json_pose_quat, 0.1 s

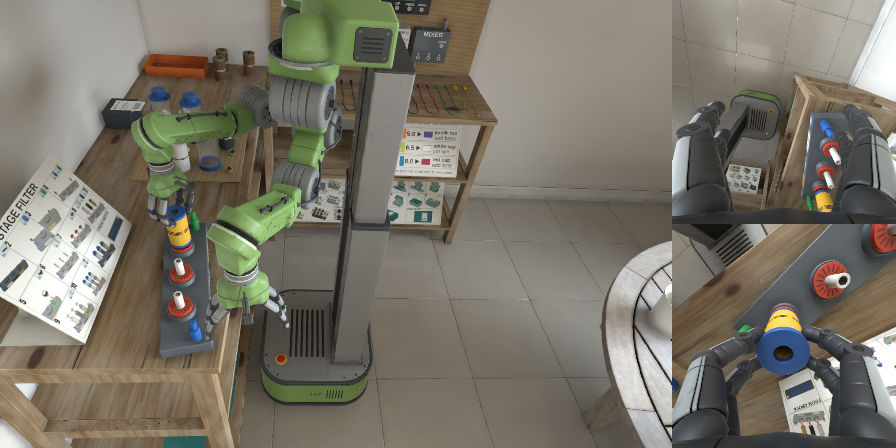R 417 143 171, -1 0 -100, 47 88 0, 39, tips 19 -28 146, 18 27 146, -18 27 146, -18 -29 146. L 180 511 221, 0 0 -100, 98 20 0, 126, tips 18 74 147, 18 -74 147, -18 -74 147, -18 74 147. Base. Camera 76 1009 965, -8 -73 -68, -100 4 8
{"right": {"position": [0.417, 0.143, 0.171], "rotation": [0.003, -0.245, -0.970, 0.001], "gripper": 0.039, "thumb": [0.019, -0.028, 0.146], "index": [0.018, 0.027, 0.146], "middle": [-0.018, 0.027, 0.146], "ring": [-0.018, -0.029, 0.146]}, "left": {"position": [0.180, 0.511, 0.221], "rotation": [0.001, 0.634, 0.773, -0.002], "gripper": 0.126, "thumb": [0.018, 0.074, 0.147], "index": [0.018, -0.074, 0.147], "middle": [-0.018, -0.074, 0.147], "ring": [-0.018, 0.074, 0.147]}, "base": [0.000, 0.000, 0.000]}

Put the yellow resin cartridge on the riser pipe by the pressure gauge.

{"right": {"position": [0.417, 0.142, 0.165], "gripper": 0.024, "thumb": [0.018, -0.017, 0.143], "index": [0.017, 0.010, 0.141], "middle": [-0.019, 0.010, 0.141], "ring": [-0.019, -0.010, 0.140]}, "left": {"rotation": [0.000, 0.634, 0.773, -0.001]}}
